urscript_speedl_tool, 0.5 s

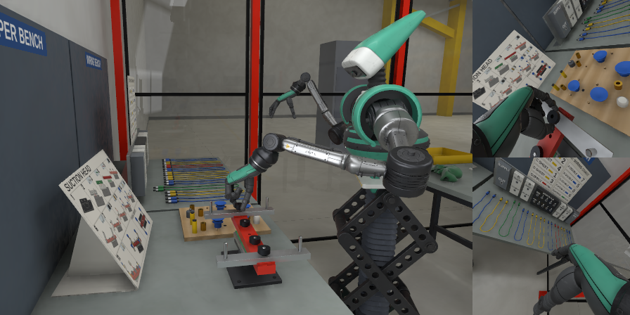R 240 159 1816, 0 100 0, -98 0 18, 96, tips 15 -12 123, 21 106 124, 4 106 125, -13 107 122, -28 104 102. L 11 349 994, -1 100 0, 95 1 -30, 5, tips 3 -33 124, 26 -62 125, 7 -45 74, -10 -41 66, -21 -40 60. Base. Camera 463, 0 20 98, 100 -1 0

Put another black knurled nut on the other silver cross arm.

speedl(in_tool([0.000, 0.000, 0.000, 0.00, 0.00, 0.00]), a=5) # right
rq_move(0) # right
set_thumb([0.000, 0.000, 0.000]) # right
set_index([0.000, 0.000, 0.000]) # right
set_middle([0.000, 0.000, 0.000]) # right
set_ring([0.000, 0.000, 0.000]) # right
set_little([0.000, 0.000, 0.000]) # right
speedl(in_tool([0.000, 0.000, 0.000, 0.00, 0.00, 0.00]), a=5) # left
rq_move(230) # left
set_thumb([-0.017, 0.032, 0.004]) # left
set_index([0.015, -0.029, 0.007]) # left
set_middle([0.000, 0.000, 0.000]) # left
set_ring([0.000, 0.000, 0.000]) # left
set_little([0.000, 0.000, 0.000]) # left
set_base([0.000, 0.000, 0.000])
